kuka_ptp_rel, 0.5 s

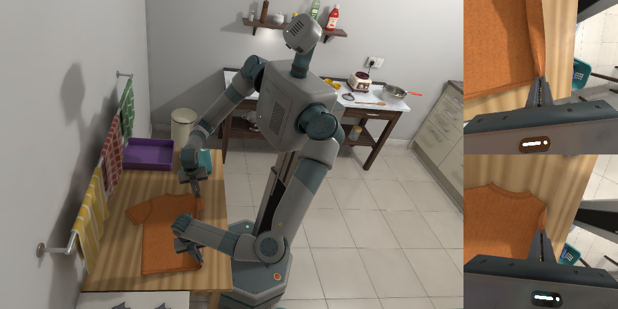R joints 23 20 -52 111 44 -111 -12, 387 -80 109, -20 5 -98, -94 26 21, 3. L joints 45 32 -76 86 64 -90 -53, 487 215 54, -29 8 -95, -92 26 30, 3. Torso joints 945. Base. Camera 811 823 1238, -41 -64 -65, -89 43 13

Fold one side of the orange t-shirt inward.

R: PTP_REL {A1 8.71, A2 2.54, A3 -5.98, A4 -10.91, A5 10.47, A6 7.75, A7 -2.49}
R: GRIP(0.0)
L: PTP_REL {A1 1.66, A2 -4.10, A3 -0.45, A4 -8.70, A5 2.97, A6 -3.02, A7 -3.98}
L: GRIP(0.0)
